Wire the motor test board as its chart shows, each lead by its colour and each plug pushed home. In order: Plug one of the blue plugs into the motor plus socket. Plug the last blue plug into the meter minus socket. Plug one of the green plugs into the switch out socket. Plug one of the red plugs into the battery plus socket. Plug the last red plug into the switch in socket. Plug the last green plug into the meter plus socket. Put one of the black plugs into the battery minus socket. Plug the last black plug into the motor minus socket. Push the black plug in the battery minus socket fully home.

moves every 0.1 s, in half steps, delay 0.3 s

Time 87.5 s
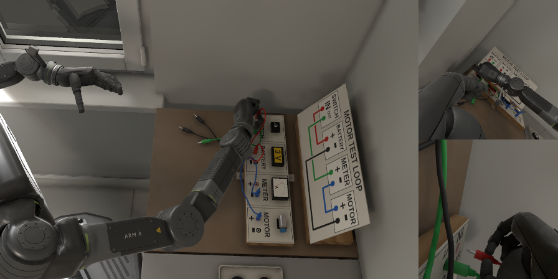C559 R557783442576546546451494587000t518535607i519555609m506545562r490543556l478542551e498742334 L441753429560515421420506440096t515512623i521394624m504394625r487393622l472396602e320759426

R508498479501504502500 B502502506
R508498474500504500500 B502503507
R510498473 B502503508
R510498472500504500500e518480473 B503503509
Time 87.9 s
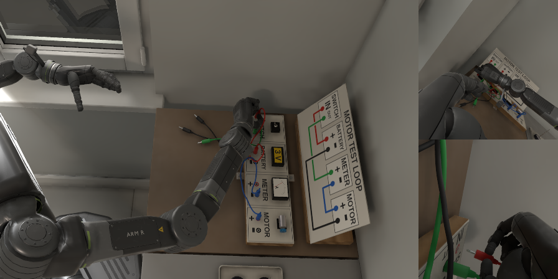C559 R557783442576546546451494587000t518535607i519555609m506545562r490543556l478542551e500741333 L440753430561515422421506439096t515512623i521394624m504394625r487393622l472396602e319759426

R509500470e517484474 B503503509
R510496467500504500500t501510495i501490494e507500470 B503503509
R510500465t501509496i501491495e496520468 B503504509
R512498465500504500500e494524468 B503504510
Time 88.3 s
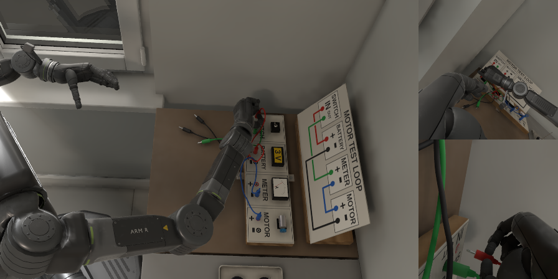C559 R557783442576546546451494587000t518535607i519555609m506545562r490543556l478542551e504738332 L438753433563515423422506437096t515512623i521394624m504394625r487393622l472396602e318759426

R513500464500506500500e496522468 B503504511
R512498467e496518470 B503504511
R513498464500504500500e496516470 B503504510
R512498465500504500500e496514470 B503504510
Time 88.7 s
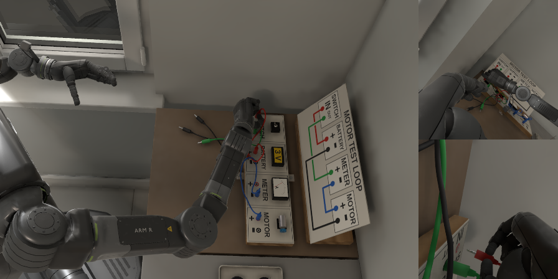C559 R557783442576546546451494587000t517535607i519555609m506545562r490543556l478542551e505740330 L436753436565515425424506435096t515512623i521394624m504394625r487393622l472396602e316759425

R513498464500506500500 B503504511
R512498467 B503503511
R512500467500504500500 B503503510
R512500467502504499500 B503504509
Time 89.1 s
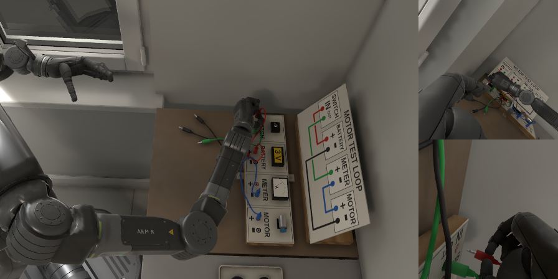C559 R557783442576546546451494587000t518535607i519555609m506545562r490543556l478542551e505743329 L434753439567515427426506433096t515512623i521394624m504394625r487393622l472396602e314759425

R511500469500504500500 B503504509
R510498472500504500500 B503503509
R508498474500504500500 B502503508
R510500473500504500500 B502503507
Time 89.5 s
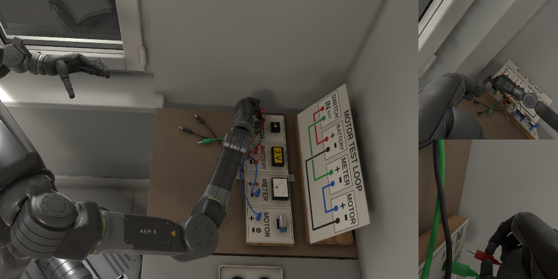C559 R557783442576546546451494587000t518535607i519555609m506545562r490543556l478542551e506745329 L431753442569515429428506431096t515512623i521394624m504394625r487393622l472396602e312759424

R509498476 B502502507
R506500479500502500500 B502502506
R507500483500502500500 B502502506
R506500485500502500500 B501502505
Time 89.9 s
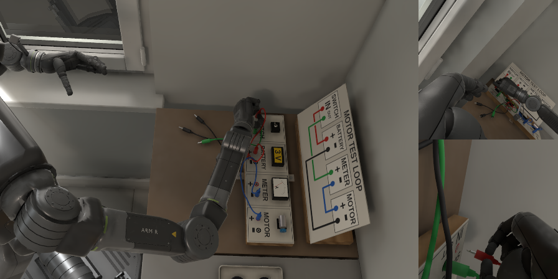C559 R557783442576546546451494587000t518535607i519555609m506545562r490543556l478542551e506747328 L429753444571515431430506429096t515512623i521394624m504394625r487393622l472396602e310759424

R504498488500502500500 B501501504
R503498491
R502498493 B501501502
R503500497
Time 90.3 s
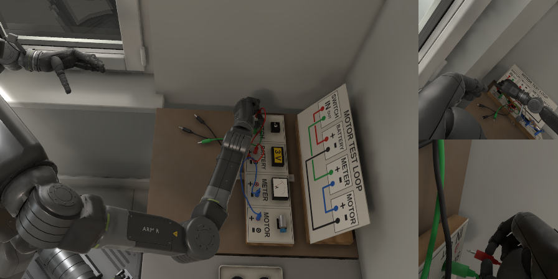C559 R557783442576546546451494587000t518535607i519555609m506545562r490543556l478542551e507747328 L428753446572515432431506428096t515512623i521394624m504394625r487393622l472396602e309759423

hold
hold
hold
R499488504
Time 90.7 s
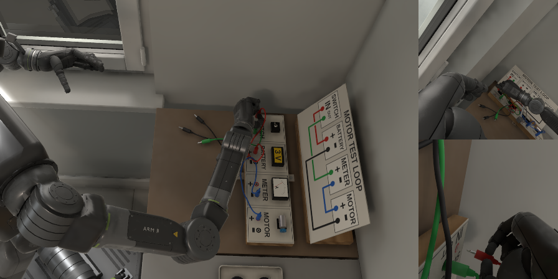C559 R557783442576546546451494587000t518535607i519555609m506545562r490543556l478542551e507747328 L427753446573515433432506427096t515512623i521394624m504394625r487393622l472396602e309759423

R497478511500502500500
R495472516499512498500
R494476515499526498500
R493478511499538498500t501510495i502491494
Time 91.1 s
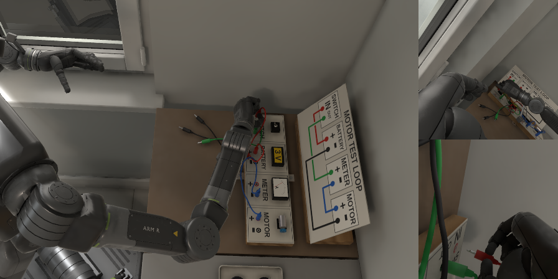C559 R557782443576546546451494587000t518535607i519555609m506545562r490543556l478542551e507747329 L427753447573515433431506427096t515512623i521394624m504394625r487393622l472396602e309759423

R496482506499550496500t501511494i502489493e395586577
R494490500496558495500t502513493i502487492e394568587
R492498496496564495500t501515492i501486491e412540586
R492498496496564495500t502517491i503485490e445510577
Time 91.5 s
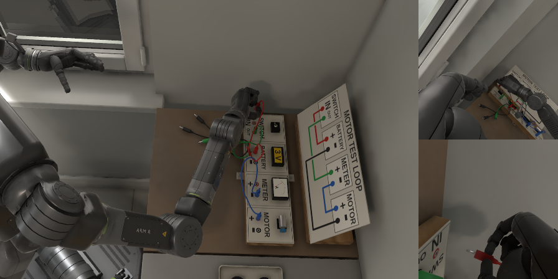C559 R556777445583546531468495595000t518535607i520555609m506545562r490543556l478542551e497758335 L427753447573515433431506427096t515512623i521394624m504394625r487393622l472396602e309759423

R492502496496564495500t502517490i504484489e473490572
R494504496496564495500t502517490e490474573
R498506494496564495500
R502512493495560497500e494454584
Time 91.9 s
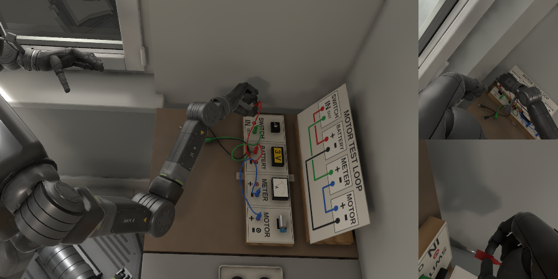C559 R555777443590544493510497600000t518535607i519555609m506545562r490543556l478542551e481767351 L427753447573515433431506427096t515512623i521394624m504394625r487393622l472396602e309759423

R503522491495552497500e503450573
R510526486495540497500e511452553
R514526485497522499500e511472526
R515520487e510488505
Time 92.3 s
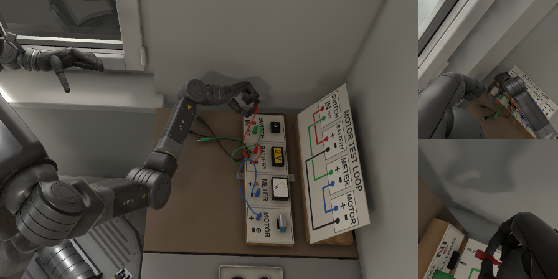C559 R554779440579541455550500587000t518535607i519555609m506545562r490543556l478542551e478760366 L427753447573515433432506427096t515512623i521394624m504394625r487393622l472396602e309759423

R508512491t501514492i503486491e507498496
Rt501510495i502490494
Rt501509496i502491495
hold
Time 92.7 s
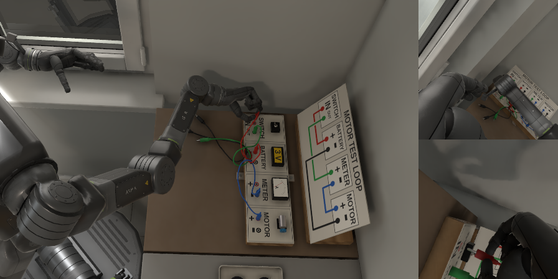C559 R556784438573539443561500579000t518535607i519555609m506545562r490543556l478542551e480754373 L427753447573515433432506427096t515512623i521394624m504394625r487393622l472396602e309759424

hold
hold
R502504499502500499500
R504508499
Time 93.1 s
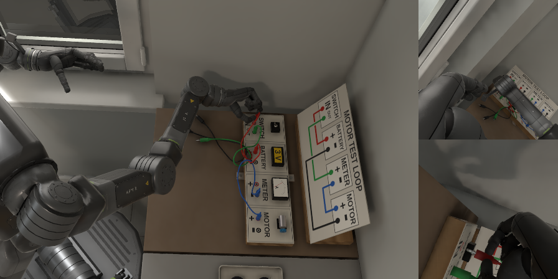C559 R556784438573539444561500579000t517535607i519555609m506545562r490543556l478542551e481754372 L427753447573515433431506427096t515512623i521394624m504394625r487393622l472396602e309759424

R504508499502500499500e508494499
R502506499e510492499
R501506497
R500506500
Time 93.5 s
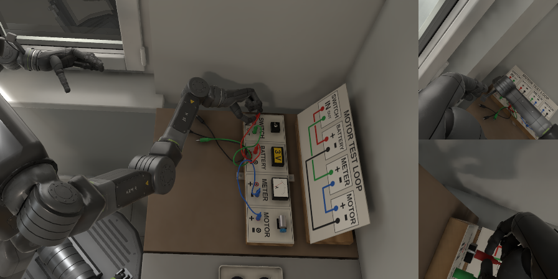C559 R556785438573540444561499579000t517535607i519555609m506545562r490543556l478542551e480754372 L427753447573515433432506427096t515512623i521394624m504394625r487393622l472396602e309759424

R500506500
R500504500
Re506496498
hold
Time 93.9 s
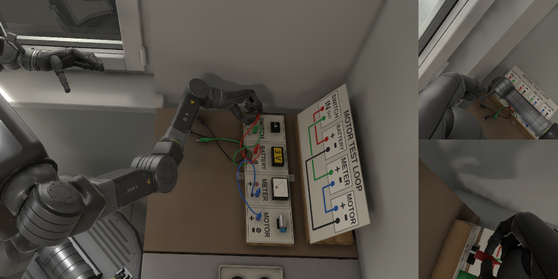C559 R557786438573540444561499579000t517535607i519555609m506545562r490543556l478542551e482753372 L427753447573515433431506427096t515512623i521394624m504394625r487393622l472396602e309759423

Rt502511494i501489493
R501502497t502509495i501491494
Rt502510494i500489493
Rt502512493i499487491
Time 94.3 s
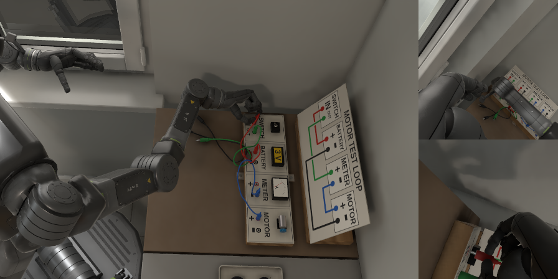C559 R556787438573540444561499579000t517535607i520555609m506545562r490543556l478542551e482752372 L427753447573515433431506427096t515512623i521394624m504394625r487393622l472396602e309759423

Rt503514493
Rt502512494i502488493
R499502498i502489493
R497506497t503513493i502487492
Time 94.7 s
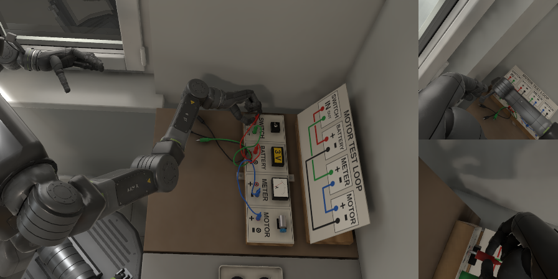C559 R556787438573540444561499579000t517535607i519555609m506545562r490543556l478542551e482752372 L427753447573515433431506427096t515512623i521394624m504394625r487393622l472396602e309759423

R492514496t502515492i499484489
R492518496t503517490i500482486
R497520497t505519489i504481486
R499522496t505521487i505479484
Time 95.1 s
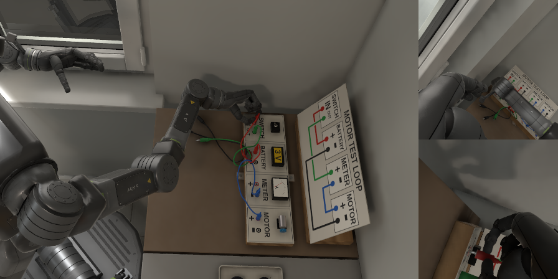C559 R556787438573540444561499579000t516535607i520556610m506545562r490543556l478542551e482753372 L427753447573515433431506427096t515512623i521394624m504394625r487393622l472396602e309759423

R498524494t505523485i505478482e502500499
R498528494e504498499
R499528492t506522486e502498499
R500522494e500502500
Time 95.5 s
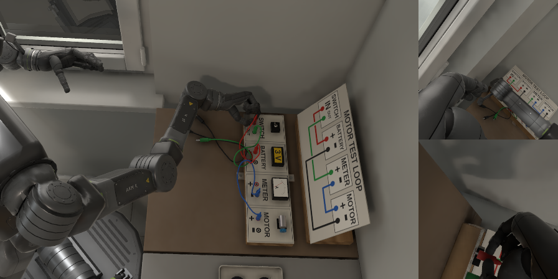C559 R555789438573539444561498579000t516536606i518556609m506545562r490543556l478542551e482753373 L427753447573515433432506427096t515512623i521394624m504394625r487393622l472396602e309759423

hold
hold
hold
R501510496t504517490i504482488
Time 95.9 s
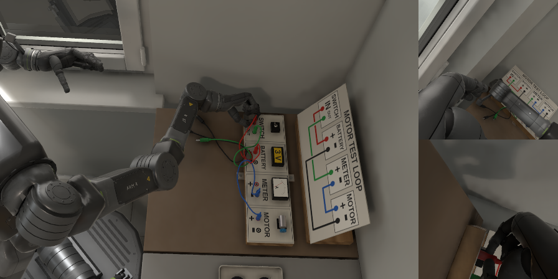C559 R555791438573539445561498579000t515536606i518556609m506545562r490543556l478542551e482752373 L427753447573515433431506427096t515512623i521394624m504394625r487393622l472396602e309759423

R501502497t501506497i501493496
R502498499t500499500i500501500
R502496499t500499500
R501494497t500498500i500502500
R498490501t500498500i500502500
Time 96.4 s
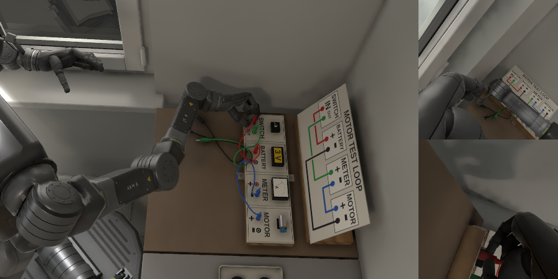C559 R555790438573540444561498579000t515536606i518556610m506545562r490543556l478542551e483752373 L427753447573515433432506427096t515512623i521394624m504394625r487393622l472396602e309759424

R485478507t500495500i499507499m500499502r500499501l500499501
R471466514504498505500t501492501i499510498m500499506r500500503
R462460512516490522500t502495501i499506499m500498507r500499504l501498505
R461460502527484537500t502499500m500499507r500499503l501499504
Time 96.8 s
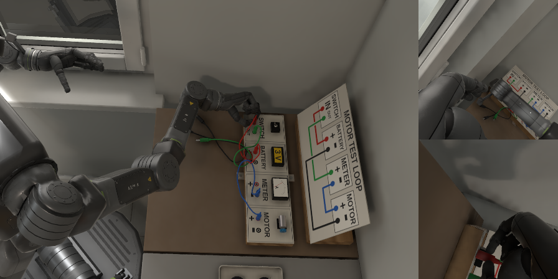C559 R555790438573540444561499579003t515533606i518559610m506545562r490543556l478542551e483752372 L427753447573515433431506427096t515512623i521394624m504394625r487393622l472396602e309759424

R461462490533480548500i500499500m500500505r500497504l501498503
R460466480535478554500m500501504r500498504l500500504e522524432
R459474471533478556500r500498503l500500504e540508424
R459482465530476560500r500500502e540504422
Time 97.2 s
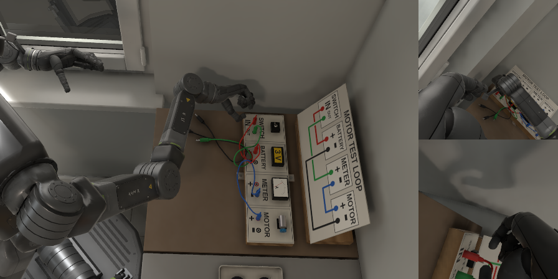C559 R548783441569554453556499583013t517527607i517567608m506543570r490542560l479540555e484756367 L427753447573515433431506427096t515512623i521394624m504394625r487393622l472396602e309759424

R461490458529476562500r500500502e527508428
R462498456527478563500
R465504452523478564500e514508439
R468510454521476565500e514502445
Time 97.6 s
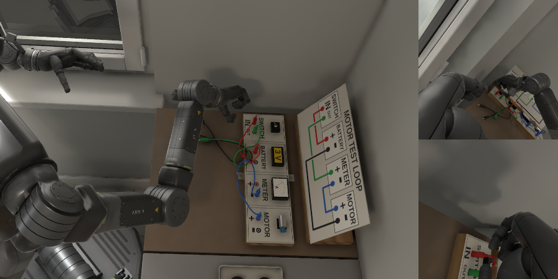C559 R539779436548585478543499590012t517528607i517566608m506544574r490539564l479539559e491759352 L427753447573515433431506427096t515512623i521394624m504394625r487393622l472396602e309759423

R472516454517476566500
R475524456515478566500
R477532463512478568500
R480534471511478566500
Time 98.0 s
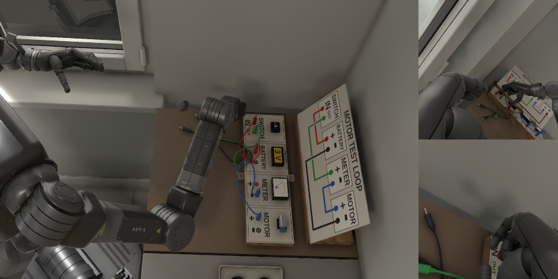C559 R530780428510600498527500596012t517528607i517566608m506544574r490540566l479539560e493761340 L427753447573515433432506427096t515512623i521394624m504394625r487393622l472396602e309759423

R486530482508480556500
R490526489505486542500
R494516496502492527500
hold
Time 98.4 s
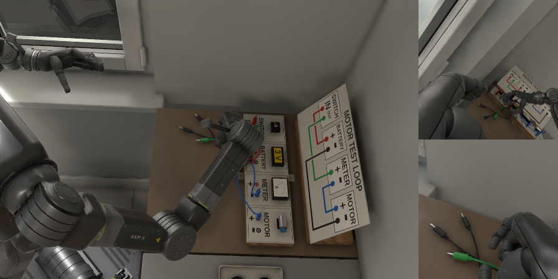C559 R523785421464593504512500599012t517528607i517566608m506544574r490540566l479539560e494761336 L427753446573515433432506427096t515512623i521394624m504394625r487393622l472396602e309759423

hold
hold
R490506509500496500500
R481516519500494500500
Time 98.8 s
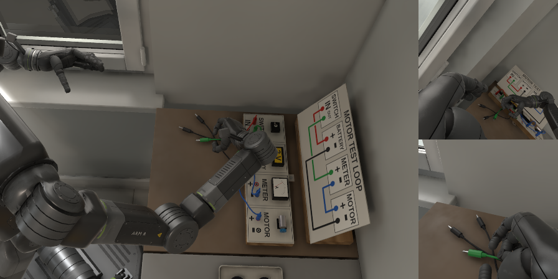C559 R521789419445584503505500600012t517528607i517566608m506544574r490540566l479539560e495759340 L427753447573515433432506427096t515512623i521394624m504394625r487393622l472396602e309759423

R475530527500492500500
R478538524500492500500
R484536516
R492528507
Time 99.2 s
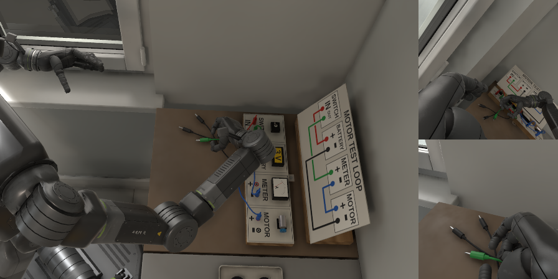C559 R519790421445584502502500600012t517528607i517566608m506544574r490540566l479539560e494759341 L427753446573515433431506427096t515512623i521394624m504394625r487393622l472396602e309759423

R498520501
R501514496
R499510492500496500500
R500508487500492500500
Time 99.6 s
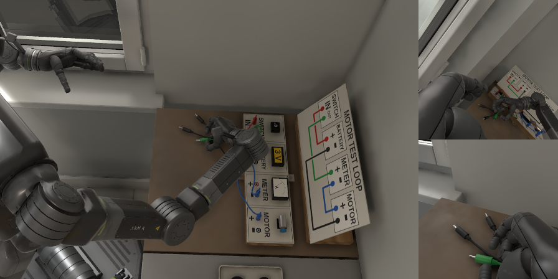C559 R516797424445584500499500600012t517528607i517566608m506544574r490540566l479539560e493760345 L427753447573515433432506427096t515512623i521394624m504394625r487393622l472396602e309759423

R500506487500490500500
R502506487500490500500
R500506487500492500500
R501506489500494500500
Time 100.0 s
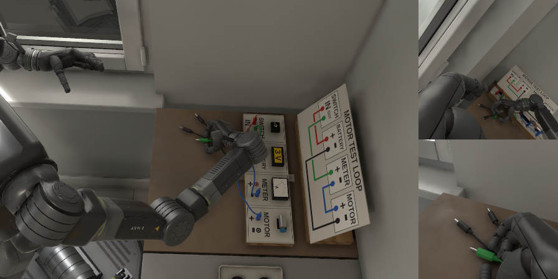C559 R515800423445584498496500600012t517528607i517566608m506544574r490540566l479539560e493760344 L427753447573515433431506427096t515512623i521394624m504394625r487393622l472396602e309759423

R501506491
R502506493r500501501
R501506496
Ri500499500
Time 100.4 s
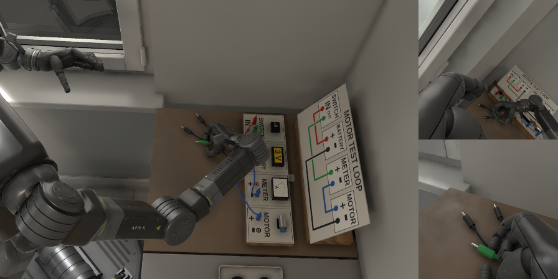C559 R516801421446584495491499600012t517528607i517566608m506544574r490540566l479539560e493759344 L427753447573515433431506427096t515512623i521394624m504394625r487393622l472396602e309759423

hold
Rr499500501
hold
R501504497t500505500i500495500
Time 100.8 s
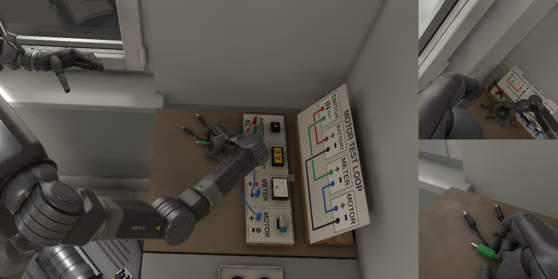C559 R516801420446584495490499600012t517528607i517566608m506544574r490540566l479539560e493759344 L427753447573515433432506427096t515512623i521394624m504394625r487393622l472396602e309759423

R501502502
R501500504i500495500r501500500
R501500504i501495500
R499500504i500495500
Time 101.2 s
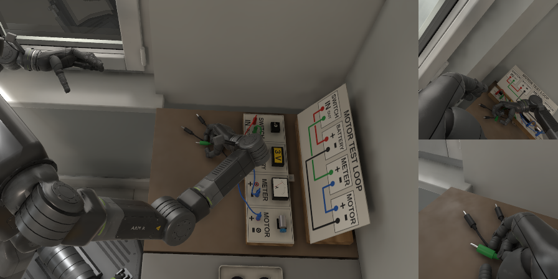C559 R516801420446584495490499600010t517529607i518565608m506544574r490540566l478539560e493759344 L427753447573515433432506427096t515512623i521394624m504394625r487393622l472396602e309759423

R499500504t500502500i500495500
R499500504t500503500i500495500
Rt501499500i501495500
R501500502t501501499i501498499
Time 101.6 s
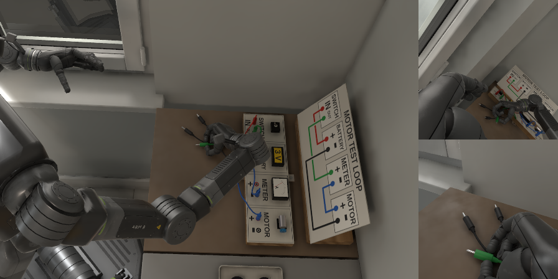C559 R516801421446584495490500600003t517533607i518559608m506544574r491540566l479539560e493759345 L427753447573515433431506427096t515512623i521394624m504394625r487393622l472396602e309759423

Rt501505497i501495497m500500498r499500498l500500498
Rt501509496i501493496m500500497r500500497
Rt501509496m500500497r500500497l501500497
Rm500500497r500500497
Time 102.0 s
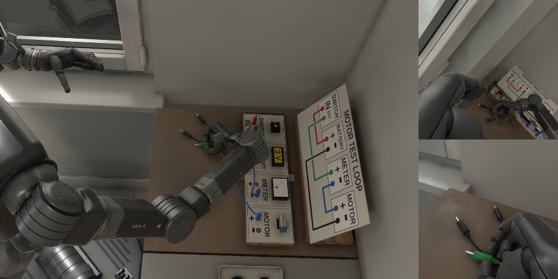C559 R516801422446584495490500600002t518533607i519556608m506544574r491540566l479539560e494759346 L427753447573515433431506427096t515512623i521394624m504394625r487393622l472396602e309759423

Rt500507497m500500497r500500497l501501498
Rt500505498i501495498m500500497r500500497l500500498
Rt500504498i501496498m500500497r500500497l500500498
Rm500500497r500501498l500500498
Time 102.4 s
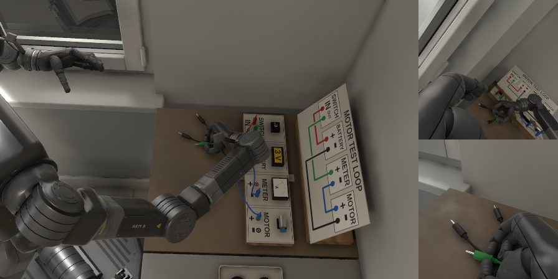C559 R516801422446584495490500600000t518534606i519556608m507544570r490540562l479539556e494759346 L427753447573515433431506427096t515512623i521394624m504394625r487393622l472396602e309759423

Rl500501498
Rr499502499
R500498500t501506497i501495497
R500490500t501508496i501493496m500501499l500501499
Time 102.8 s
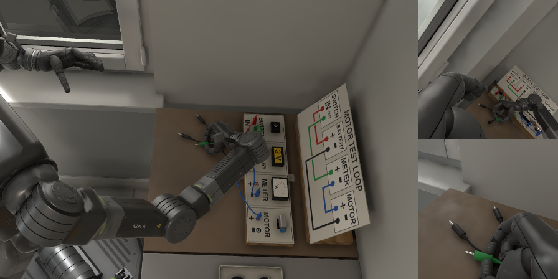C559 R516801422446584495490500600001t518534606i519556608m507544566r491540559l479540554e494759346 L427753447573515433431506427096t515512623i521394624m504394625r487393622l472396602e309759423

R501478497499500498500m500501498r500501499
R503462495501502496500r500501498l500501499
R504456492500504494500
R504470492
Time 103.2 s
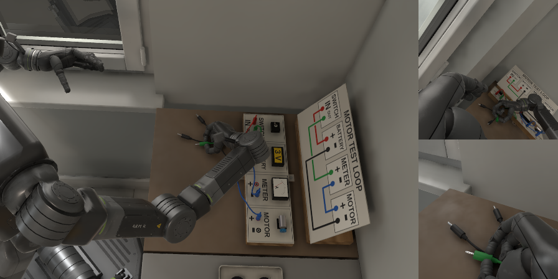C559 R515800422446584495490500600001t518534606i519556608m507544565r490542558l478541552e494759346 L427753447573515433431506427096t515512623i521394624m504394625r487393622l472396602e309759423

R501488497t501509496i502492495m500500499
R500498500500500500500t501508497i502493496
hold
hold
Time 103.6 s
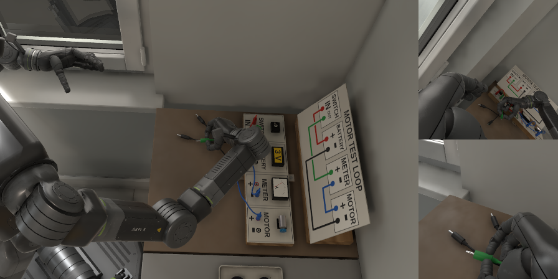C559 R516793421449586496492500600001t518534606i519556608m507545563r490543556l478542551e494759343 L427753447573515433431506427096t515512623i521394624m504394625r487393622l472396602e309759423

hold
R502498499
R502490499501506489500
R503478497501514479500
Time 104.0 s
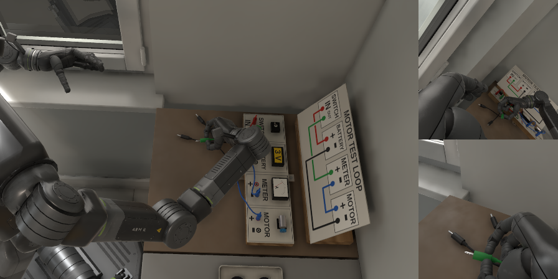C559 R516793421449586496492500600001t518535607i520556608m507545563r490543556l478542551e494759343 L427753447573515433432506427096t515512623i521394624m504394625r487393622l472396602e309759423

R503468489499522465500
R506460481498528454500
R509460476496530449500t501510495i500491495
R513466470493532447500t502511494i501489494
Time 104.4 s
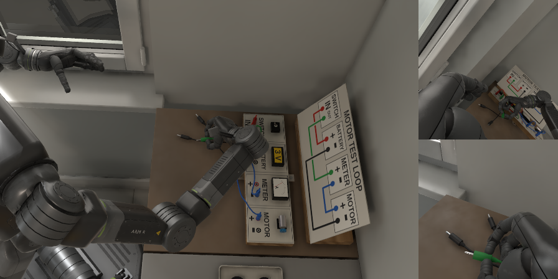C559 R517791421455589498496500600001t518535607i520556608m507545563r490543556l478542551e493761340 L427753447573515433431506427096t515512623i521394624m504394625r487393622l472396602e309759423

R518472465489532449500t502513493i502488493
R520478460488532449500t501514492i501487491
R524484456484530451500t502516491i501485490e489508474
R527488455480530452500i503485490
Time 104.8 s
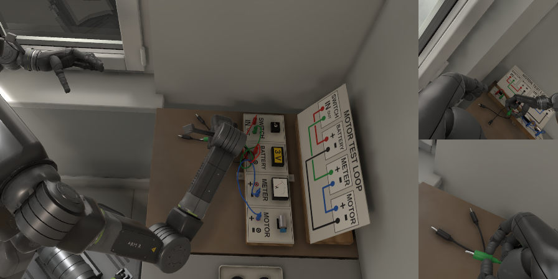C559 R520784416487599502517500599001t518535607i520556609m507545563r490543556l478542551e491764328 L427753446573515433431506427096t515512623i521394624m504394625r487393622l472396602e309759423

R531492454476532453500
R537496452474532452500
R539502451472532452500
R541506453470532455500
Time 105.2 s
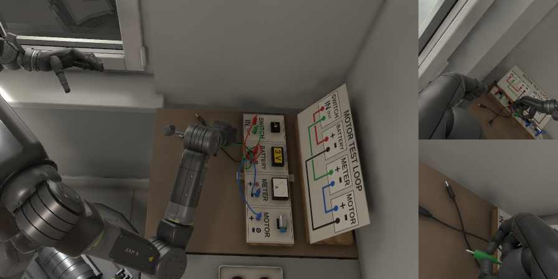C559 R526781407521597491538500592000t518535606i518556609m507545563r490543556l478542551e489766321 L427753446573515433431506427096t515512623i521394624m504394625r487393622l472396602e309759423

R544508454467532458500
R547510457464532459500
R549512463462532462500
R551514469463530466500t502514492i503486491
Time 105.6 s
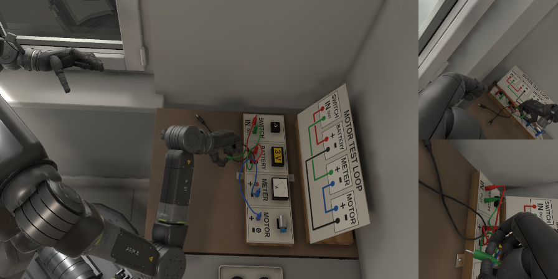C559 R534780397546582467558500581000t518535607i519556609m507545563r490543556l478542551e488766320 L427753446573515433432506427096t515512623i521394624m504394625r487393622l472396602e309759423

R556516471474520477500t501513493i502487492r500501499l500500499
R558516477486510490500t501512494i503489493
R549512484t500508496i501492495
R535508493i502492495
